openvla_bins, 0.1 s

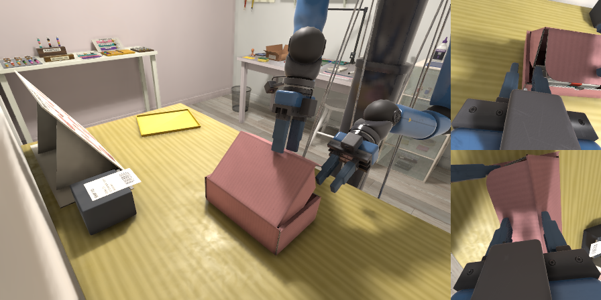R 141 -9 588, -15 97 21, -71 4 -70, 51. L 230 71 564, -68 70 -23, -63 -39 67, 26. Base. Camera 467, 2 -86 -51

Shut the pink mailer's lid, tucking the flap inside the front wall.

128 128 128 128 128 128 140 131 131 117 127 143 130 69 128 128 128
